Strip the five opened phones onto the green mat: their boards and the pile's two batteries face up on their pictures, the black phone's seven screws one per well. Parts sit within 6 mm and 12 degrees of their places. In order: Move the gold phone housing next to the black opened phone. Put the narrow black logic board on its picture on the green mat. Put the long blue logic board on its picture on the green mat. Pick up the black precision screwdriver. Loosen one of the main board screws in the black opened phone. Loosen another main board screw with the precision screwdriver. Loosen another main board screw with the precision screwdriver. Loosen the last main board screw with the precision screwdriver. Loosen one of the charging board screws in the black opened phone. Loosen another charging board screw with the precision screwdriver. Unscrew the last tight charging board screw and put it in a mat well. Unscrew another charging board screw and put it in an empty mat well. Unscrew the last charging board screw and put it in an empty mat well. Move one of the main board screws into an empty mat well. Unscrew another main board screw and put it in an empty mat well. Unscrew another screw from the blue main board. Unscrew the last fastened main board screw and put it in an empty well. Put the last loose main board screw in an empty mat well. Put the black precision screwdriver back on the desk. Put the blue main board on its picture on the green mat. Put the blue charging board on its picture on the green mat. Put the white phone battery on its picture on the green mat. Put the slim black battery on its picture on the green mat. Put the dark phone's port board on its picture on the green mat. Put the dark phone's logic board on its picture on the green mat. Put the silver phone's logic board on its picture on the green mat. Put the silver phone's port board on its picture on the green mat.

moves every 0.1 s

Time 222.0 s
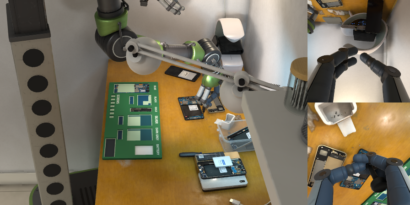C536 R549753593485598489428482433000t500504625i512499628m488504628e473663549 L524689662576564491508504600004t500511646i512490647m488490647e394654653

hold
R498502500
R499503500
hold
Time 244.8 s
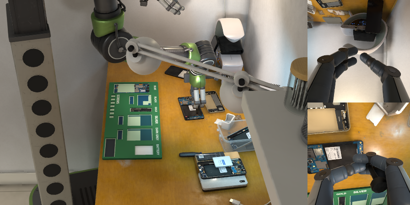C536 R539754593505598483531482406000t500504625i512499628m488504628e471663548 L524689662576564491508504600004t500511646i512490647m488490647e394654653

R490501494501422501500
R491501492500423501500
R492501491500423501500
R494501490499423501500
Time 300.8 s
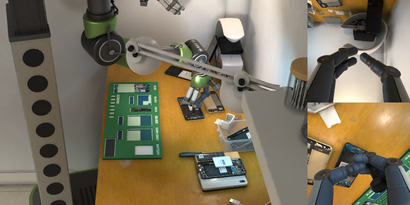C536 R539752591487599490429484431000t500504625i512499628m488504628e464663544 L524689662576564491508504600004t500511646i512490647m488490647e394654653

R500501500
R500502500501500500500
R500504500
R499505499
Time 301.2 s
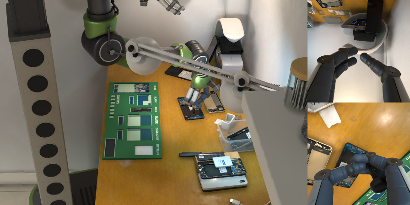C536 R540753591487599491429485431000t500504625i512499628m488504628e464663545 L524689662576564491508504600004t500511646i512490647m488490647e394654653

hold
hold
hold
hold
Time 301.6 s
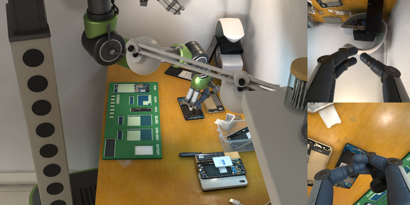C536 R539754591487599491429485431000t500504625i512499628m488504628e464663545 L524689662576564491508504600004t500511646i512490647m488490647e394654653

hold
hold
hold
hold
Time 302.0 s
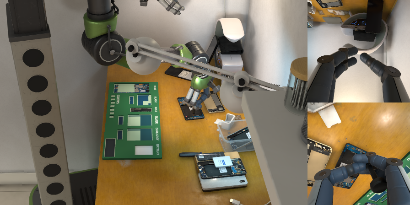C536 R540754591487599491429485431000t500504625i512499628m488504628e464663545 L524689662576564491508504600004t500511646i512490647m488490647e394654653

hold
hold
hold
R497501502500480500500
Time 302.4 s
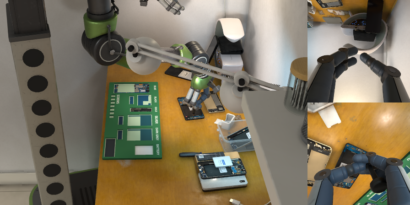C536 R539754591487599491429485431000t500504625i512499628m488504628e464663545 L524689662576564491508504600004t500511646i512490647m488490647e394654653

R495501504500459500500
R492501505500440500500
R490501504500431500500
R489501502501426501500
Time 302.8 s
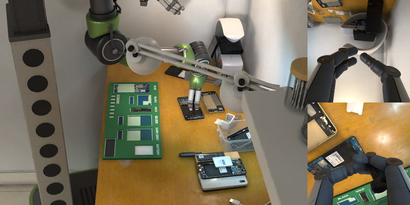C536 R537754592496599484487483402000t500504625i512499628m488504628e466663546 L524689662576564491508504600004t500511646i512490647m488490647e394654653

R488501500501423501500
R489501497501423501500
R489501495501423501500
R490501493500423501500
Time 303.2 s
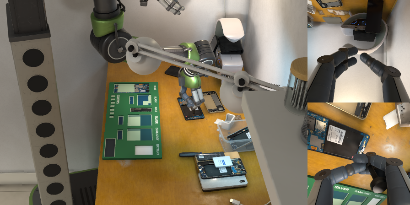C536 R534754591510599487568483429000t500504625i512499628m488504628e470663548 L524689662576564491508504600004t500511646i512490647m488490647e394654653

R492501491500423502500
R494501489499423502500
R497501488499423502500
R499501488499423501500
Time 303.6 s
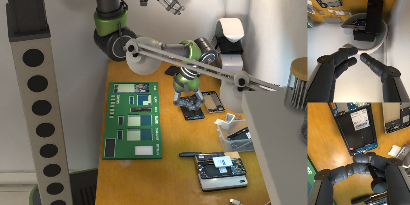C536 R533754588517599499598483509000t500504625i512499628m488504628e473663549 L524689662576564491508504600004t500511646i512490647m488490647e394654653

R501501489499423501500
R503501489499423501500
R505501491499423501500
R507501492499423501500
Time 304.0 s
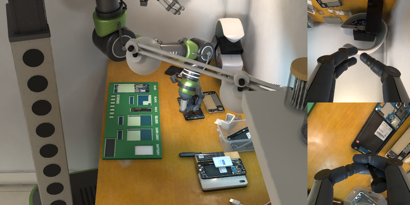C536 R535754586511599513555483582000t500504625i512499628m488504628e472663549 L524689662576564491508504600004t500511646i512490647m488490647e394654653

R509501494499423500500
R510501497498423500500
R509501499498423499500
R509501502499423499500
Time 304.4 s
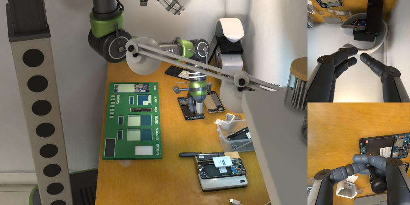C536 R538754585497599516471484594000t500504625i512499628m488504628e469663548 L524689662576564491508504600004t500511646i512490647m488490647e394654653

R508501504499423499500
R507501506499423499500
R506501507499423499500
R504501508500426499500
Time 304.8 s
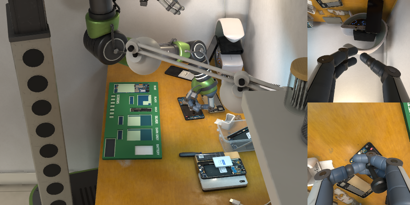C536 R540754588485599508408483536000t500504625i512499628m488504628e466663546 L524689662576564491508504600004t500511646i512490647m488490647e394654653

R502501509500431499500
R500501507501440498500
R499501504501459498500
R498500501
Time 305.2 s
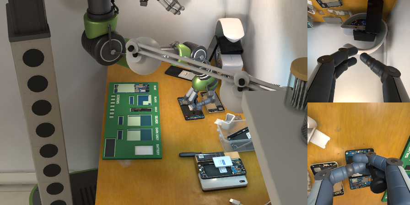C536 R541753590484599498405484474000t500504625i512499628m488504628e464663545 L524689662576564491508504600004t500511646i512490647m488490647e394654653

R498499500
R498497499
R499496499
R499495499
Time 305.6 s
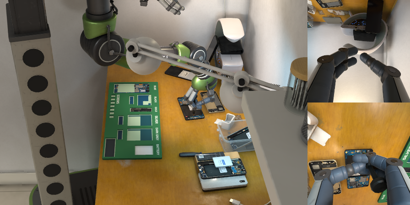C536 R540753590485599498405485472000t500504625i512499628m488504628e464663544 L524689662576564491508504600004t500511646i512490647m488490647e394654653

hold
hold
R499499500
hold
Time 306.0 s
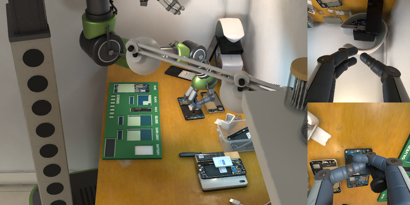C536 R540752590485599498405485472000t500504625i512499628m488504628e463663544 L524689662576564491508504600004t500511646i512490647m488490647e394654653

hold
R500499497500519500500
R500499494500539500500
R499499492500558500500
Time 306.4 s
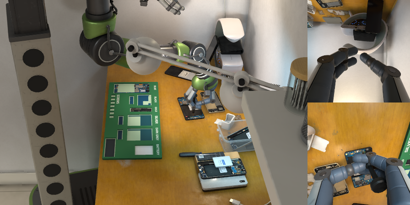C536 R540752589484599502401484497000t500504625i512499628m488504628e463663544 L524689662576564491508504600004t500511646i512490647m488490647e394654653

R498500491500567500500
R497500491500573500500
R495499492499576499500
R494499494499577499500
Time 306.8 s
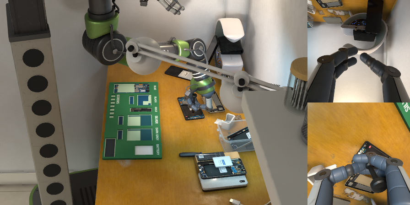C536 R539752586491599514432484572000t500504625i512499628m488504628e465663545 L524689662576564491508504600004t500511646i512490647m488490647e394654653

R492499495499576500500
R491500497500576500500
R490499499500576500500
R490500501500576501500
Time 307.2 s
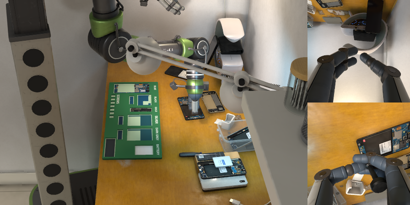C536 R536752585505599516514484598000t500504625i512499628m488504628e469663548 L524689662576564491508504600004t500511646i512490647m488490647e394654653

R491499503500576501500
R492499505500576501500
R492500506500576501500
R495499508500576501500
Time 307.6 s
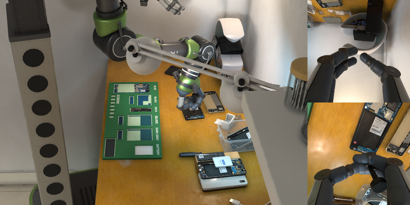C536 R534752587515599506585484551000t500504625i512499628m488504628e472663550 L524689662576564491508504600004t500511646i512490647m488490647e394654653

R496499508500576501500
R498499509500576501500
R500500509500576500500
R502500508500577500500
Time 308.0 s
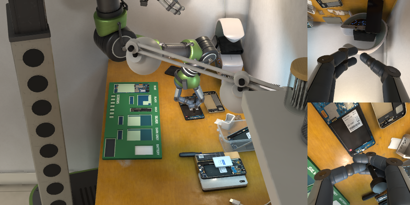C536 R534752590514599492593484466000t500504625i512499628m488504628e473663549 L524689662576564491508504600004t500511646i512490647m488490647e394654653

R504499507501577500500
R506499506501577500500
R507499504501576500500
R508500502501576500500
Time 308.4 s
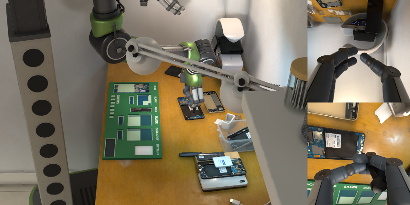C536 R536752592502599484531484406000t500504625i512499628m488504628e469663547 L524689662576564491508504600004t500511646i512490647m488490647e394654653

R508499500501576499500
R508499499500574499500
R507499497500569499500
R507499497501561499500
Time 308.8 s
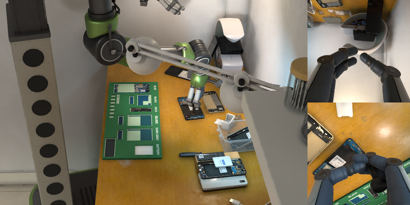C536 R539752591489599487450483415000t500504625i512499628m488504628e465663545 L524689662576564491508504600004t500511646i512490647m488490647e394654653

R504500498501541499500
R501501499
R500502500
hold
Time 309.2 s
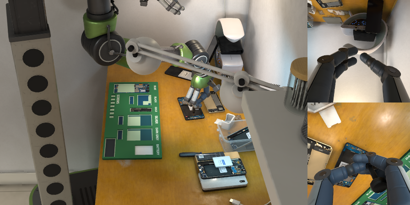C536 R539753591487599491429484431000t500504625i512499628m488504628e464663544 L524689662576564491508504600004t500511646i512490647m488490647e394654653

hold
hold
R499500500
R499501500
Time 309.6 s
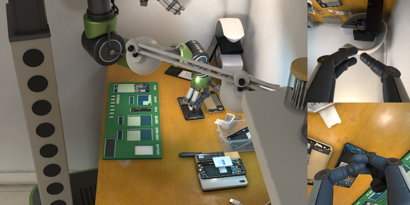C536 R539753591487599491429485431000t500504625i512499628m488504628e464663545 L524689662576564491508504600004t500511646i512490647m488490647e394654653

R499502500
R500503499
hold
hold
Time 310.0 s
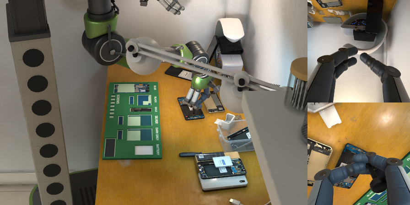C536 R540753591487599491429485431000t500504625i512499628m488504628e465663545 L524689662576564491508504600004t500511646i512490647m488490647e394654653

hold
hold
hold
R499501500
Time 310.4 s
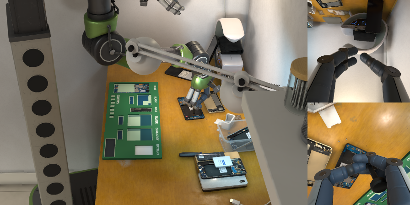C536 R540753591487599491429484431000t500504625i512499628m488504628e465663545 L524689662576564491508504600004t500511646i512490647m488490647e394654653

hold
hold
hold
hold
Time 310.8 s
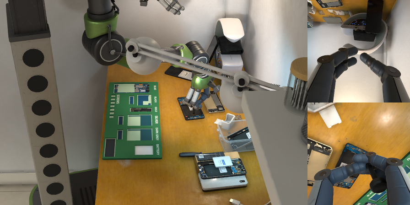C536 R540753591487599491429484431000t500504625i512499628m488504628e465663545 L524689662576564491508504600004t500511646i512490647m488490647e394654653

hold
R496501502500480500500
R494501504500459500500
R492501505500440500500
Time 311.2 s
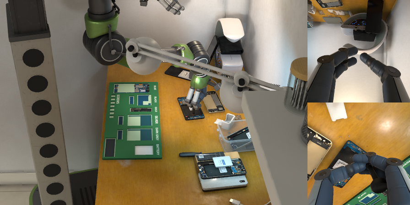C536 R539753592490599487450484415000t500504625i512499628m488504628e465663545 L524689662576564491508504600004t500511646i512490647m488490647e394654653

R491501504500431500500
R489501502501426500500
R488501500501423501500
R488501498501423501500
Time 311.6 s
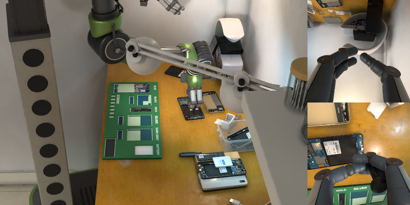C536 R536754592503599483531483406000t500504625i512499628m488504628e468663547 L524689662576564491508504600004t500511646i512490647m488490647e394654653

R489500495501423501500
R491500493500423502500
R492500491500423502500
R494501489500423502500
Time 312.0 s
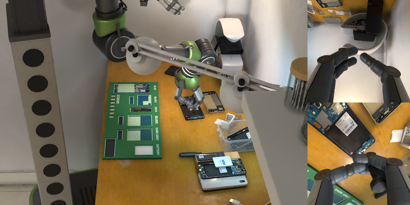C536 R533753590515599492592483465000t500504625i512499628m488504628e472663549 L524689662576564491508504600004t500511646i512490647m488490647e394654653

R496501488500423501500
R499500488499423501500
R501500489499423501500
R504501490499423501500
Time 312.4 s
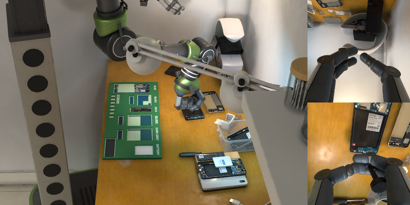C536 R534753587515599507585483551000t500504625i512499628m488504628e472663550 L524689662576564491508504600004t500511646i512490647m488490647e394654653

R506501491499423501500
R507500492499424500500
R509500494499424500500
R509501497499424499500
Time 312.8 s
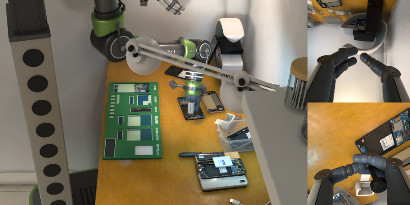C536 R536753585504599516514483598000t500504625i512499628m488504628e471663549 L524689662576564491508504600004t500511646i512490647m488490647e394654653

R510501500499423499500
R510501502499423499500
R509500504499423499500
R508501506500424499500
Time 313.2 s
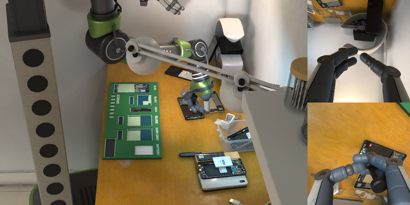C536 R539753586490599513432484571000t500504625i512499628m488504628e467663547 L524689662576564491508504600004t500511646i512490647m488490647e394654653

R506501508500424499500
R504501510501427499500
R502500510501432498500
R500500509501441498500
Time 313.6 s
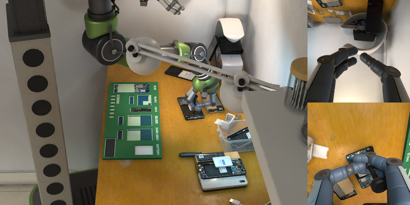C536 R541753589483599501401483497000t500504625i512499628m488504628e465663545 L524689662576564491508504600004t500511646i512490647m488490647e394654653

R499500505501460498500
R498500503
R498499500
R498497500
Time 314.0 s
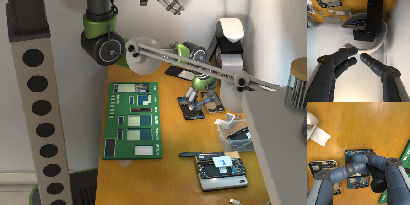C536 R540753590485599498405485472000t500504625i512499628m488504628e464663544 L524689662576564491508504600004t500511646i512490647m488490647e394654653

R499495499
R500495500
R500496500
R499498500
